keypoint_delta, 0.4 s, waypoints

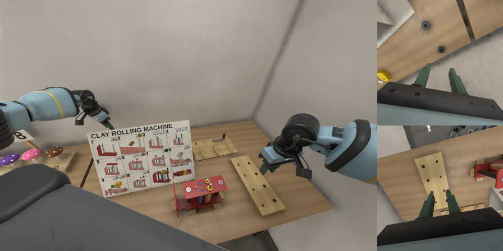R 298 437 249, -1 100 1, -98 -1 -21, 28. L -454 478 539, 10 98 17, -84 -1 55, 44. Base. Camera 618, 0 65 76, 100 0 0

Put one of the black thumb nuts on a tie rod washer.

R500500500 L500618499500500501500500501
